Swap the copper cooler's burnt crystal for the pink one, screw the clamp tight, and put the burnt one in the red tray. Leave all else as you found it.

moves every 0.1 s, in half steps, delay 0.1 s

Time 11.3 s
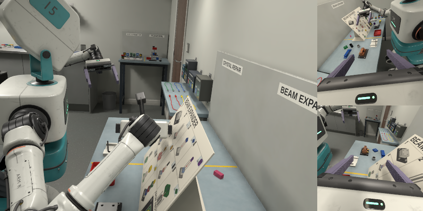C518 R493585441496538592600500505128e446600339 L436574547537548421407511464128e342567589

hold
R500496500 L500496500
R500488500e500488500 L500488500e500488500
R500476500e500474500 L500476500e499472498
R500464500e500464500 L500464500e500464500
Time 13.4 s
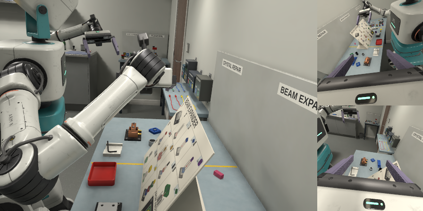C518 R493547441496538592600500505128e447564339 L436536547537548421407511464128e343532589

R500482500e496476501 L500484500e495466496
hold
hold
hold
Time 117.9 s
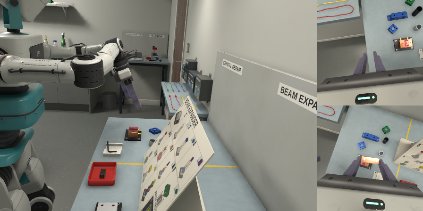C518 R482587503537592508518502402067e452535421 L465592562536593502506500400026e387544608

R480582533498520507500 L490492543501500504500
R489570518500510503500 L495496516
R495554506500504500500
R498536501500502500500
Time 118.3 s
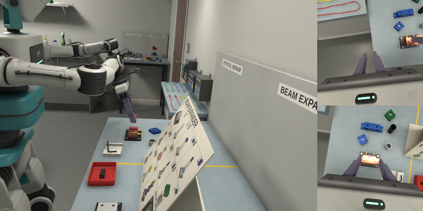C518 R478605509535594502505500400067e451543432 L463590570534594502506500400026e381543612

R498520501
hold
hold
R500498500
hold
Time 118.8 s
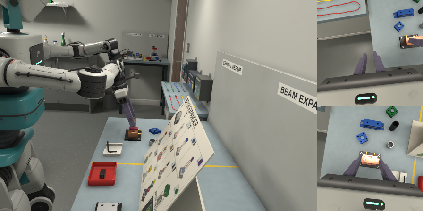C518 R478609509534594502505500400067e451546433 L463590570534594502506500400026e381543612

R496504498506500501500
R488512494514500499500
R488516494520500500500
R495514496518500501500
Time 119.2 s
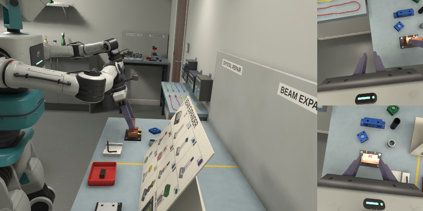C518 R476611508535593508505507400067e451548429 L463590570534594502506500400026e381543612

R499510498514500502500
R500506500
hold
R498500501
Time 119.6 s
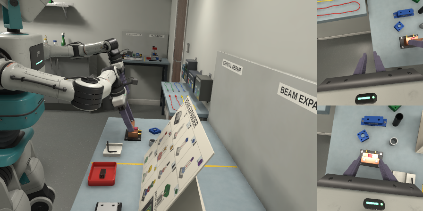C518 R476613508533593516505516401067e451551422 L463590570534594502506500400026e381543612

R500498503
R501498504
R501500504496500498500
R500500503489500498500
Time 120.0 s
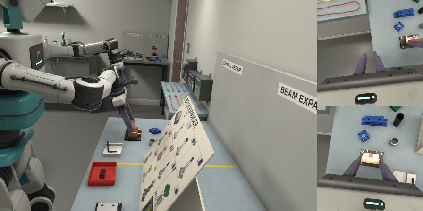C518 R476613509534593516505515401067e451551423 L463590570534594502506500400026e381543612

R498500501483500500500
R498500501479500498500
R498500501483500498500
R500500500
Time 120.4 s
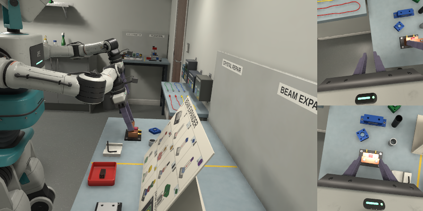C518 R476614509535594503505502400067e451549431 L463590570534594502506500400026e381543612

hold
R500500497
hold
hold
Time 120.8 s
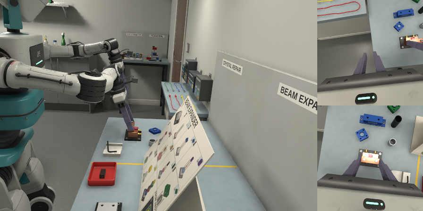C518 R476614509535594502505500400067e451549432 L463590570534594502506500400026e382543612

R500502500
R500506500
R501506502
R501504502
hold
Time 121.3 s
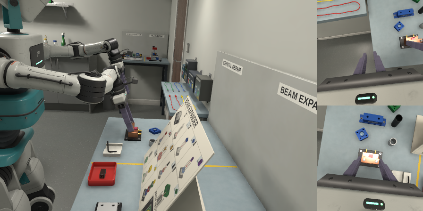C518 R476615509535594502505500400067e450549432 L463590570534594502506500400026e381543612

R503502500498500501513
hold
R500502500500500500500
hold
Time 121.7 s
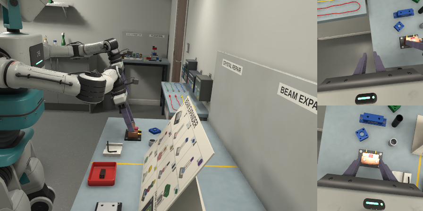C518 R477616509534594501505500400067e450550433 L463590570534594502506500400026e381543612

hold
hold
R500498500 L502500496500504500490
R500486500 L507504482496520501500
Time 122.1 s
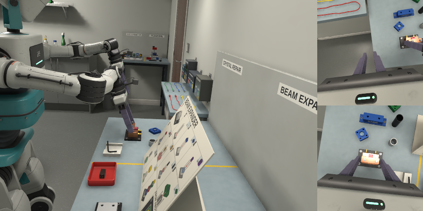C518 R477616509534594502505500400080e450550433 L463590570534594502506500400026e381543612

R500472500500498500500 L513508460490542503500
R500462500496490501500 L519512436484566502500
R500458497491478502460 L523514418479584498500
R500470497482450503460 L524514412473592490500
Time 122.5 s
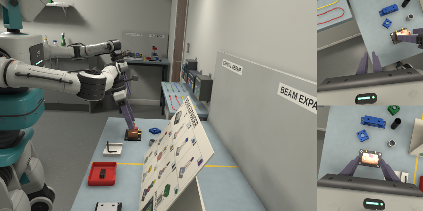C518 R476611509534594502508499400080e451547433 L466592561531594486476493403016e384545610

R499488496473422508460 L524512412470592483500
R501498494469406508500 L525512414468590474500
R501500494470400507460 L524510415466586468500
R501500494472400509472 L522510416465576464500
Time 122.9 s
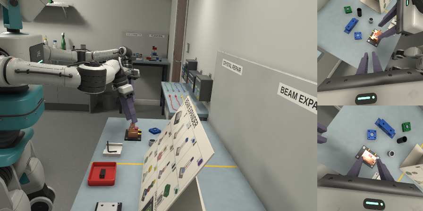C518 R476606508529596501558483420044e451541432 L472595542517584448419482445016e391553604

R501500494473398508500 L520514420467566462500
R499500496475396506500 L513526430477542472500
R501500494476396508500 L507536440489520486500
R499500496477396510500 L502534453
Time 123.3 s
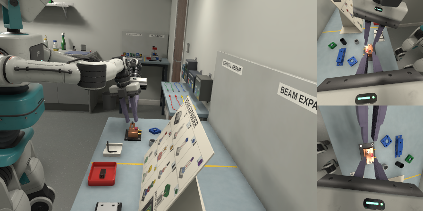C518 R477607507522597501597478488019e452538431 L476599524505566425400497492016e400562594

R499500496479396508500 L500526467
R499500496483396508500 L501514484
R499500496484396509500
R501500494486394508500
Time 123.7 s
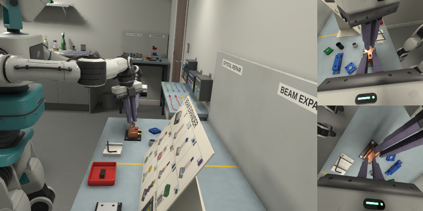C518 R476607506515599501576488564016e452537432 L476604517504565424400500495016e402566590

R501500494488394507500
R501500494489394508500
R501500494492394509500
R499500496493394508500
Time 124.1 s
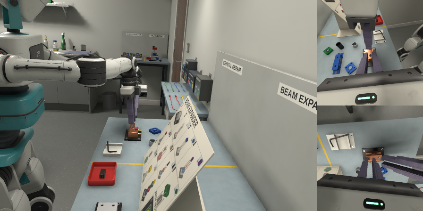C518 R477607505508600501506499600016e452536432 L476604517504565424400500495016e402566590

R501500494496398508500
R500500497498418507500
R500500497498442504500
R499500498498470501500
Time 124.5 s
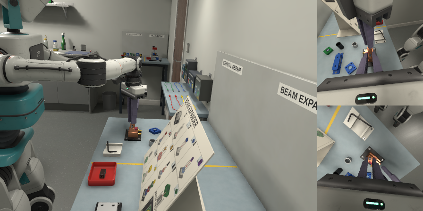C518 R477606504501600501438500578016e451537432 L476604517504565424400500495016e402566590

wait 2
R500500500500500500500
hold
R500502500 L502502499
R500508500 L501510492
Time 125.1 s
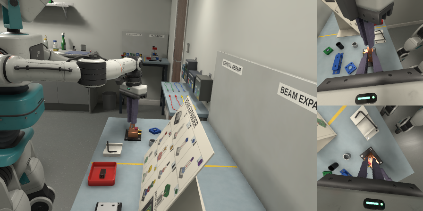C518 R477606503500600500428500569016e451537432 L476604517504565424400500495016e402566590

R500516500 L501518484
R500518500 L500520483
R501516502 L500518487
R501510502 L500512490
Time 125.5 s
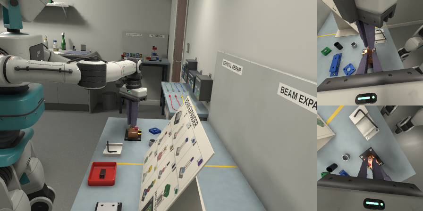C518 R477610503500600500428500569016e451538432 L476608514504565424400500495016e402567589

R500506500500500500484 L500506493500500500484
hold
L500502500
hold
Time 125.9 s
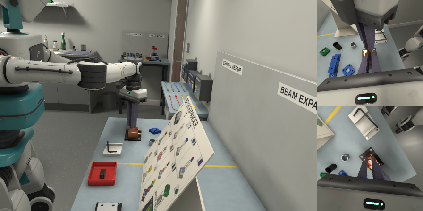C518 R477611504500600500428500569015e451539433 L476609512504565424400500495009e403568588

hold
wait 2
R503498500 L502498499
R503496500 L503496500500500500500
R506496501 L506496501
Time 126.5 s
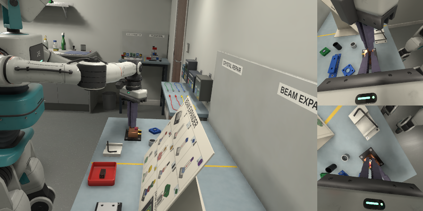C518 R477611504500600500428500569009e451539433 L476609512504565424400500495009e403568588

R507496500 L507496500
R507498500 L507498500
L506500501
R503504500 L503502500
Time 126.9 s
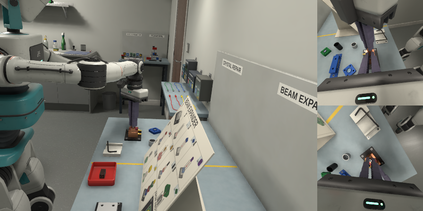C518 R478610504500600500428500569009e451539433 L478609512504565424400500495009e404568587

R500506500 L502504499
R500506500 L500506500
R500504500 L500504500500500500510
hold
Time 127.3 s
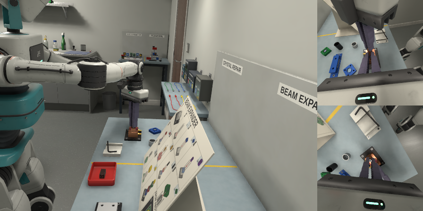C518 R478611504500600500428500569009e451539433 L478609513504564424400500495009e404568587

L500502500
hold
hold
hold
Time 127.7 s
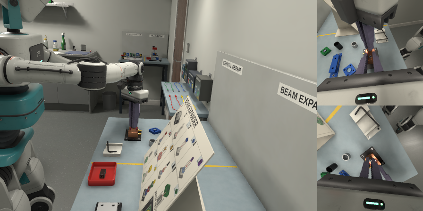C518 R478611504500600500428500569009e451539433 L478610513504565424400500495019e404568586

L500498500
L499492506
L499484516
L498470534
R500500500500508500500 L497458552501498502500
